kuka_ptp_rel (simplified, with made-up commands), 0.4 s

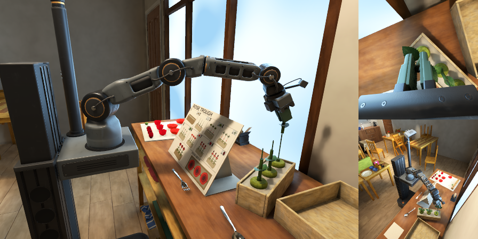R joints 26 59 38 9 54 162, 715 -290 281, 49 -10 -87, -20 -98 0, 10. Torso joints 577. Base. Camera 59 -864 500, 34 89 -28, 93 -36 0

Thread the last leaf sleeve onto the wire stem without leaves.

PTP_REL {A1 0.01, A2 0.05, A3 0.97, A4 0.12, A5 -1.00, A6 -0.20}
GRIP(0.3)
